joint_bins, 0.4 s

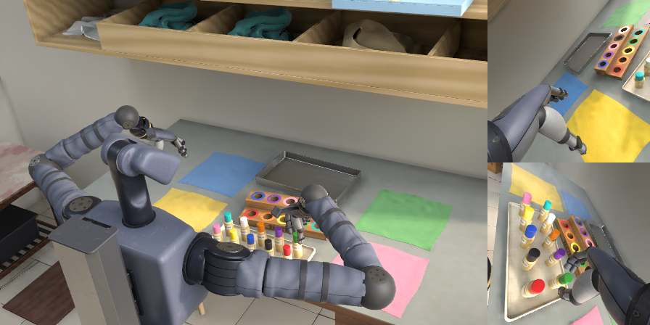R joints 67 70 -62 126 85 -63 4, 447 -204 85, 0 0 -100, 64 77 0, 38, tips 15 21 124, 23 73 125, 6 73 125, -10 41 66, -21 39 60. L joints 92 70 -63 121 86 -83 32, 470 260 222, 0 0 -100, -94 34 0, 96, tips 15 12 123, 21 -106 124, 4 -106 125, -13 -107 122, -28 -104 102. Torso joints 572. Base. Camera -686 -818 1128, 71 48 -52, 51 -85 -10

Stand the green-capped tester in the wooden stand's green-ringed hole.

128 128 128 128 128 128 128 7 128 134 127 128 124 127 128 123 128 128 128 127 128 128 128 128 128 128 128 128 128 128 255 128 128 128 128 128 128 128 128 128 128 128 128 128 128 128 128 128 128 128
